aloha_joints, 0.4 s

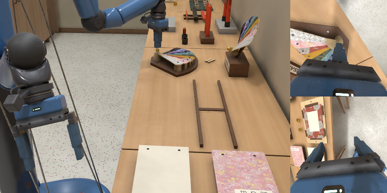R joints 43 -7 129 0 -98 -149, 356 -471 993, 31 -29 -91, -93 -30 -22, 94. L joints 48 10 98 0 -108 0, 355 523 905, 0 0 -100, -75 67 0, 0. Torso joints 755. Base. Camera 679 -992 1435, -22 86 -46, 97 25 0
[0.844, 0.168, 1.712, 0.003, -1.879, 0.000, 0.00, 0.752, -0.116, 2.257, 0.000, -1.706, -2.597, 1.00, 0.755, 0.000, 0.000, 0.000]

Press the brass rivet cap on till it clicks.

[0.844, 0.170, 1.717, 0.003, -1.887, 0.000, 0.00, 0.750, -0.116, 2.256, -0.001, -1.705, -2.595, 1.00, 0.756, 0.000, 0.000, 0.000]
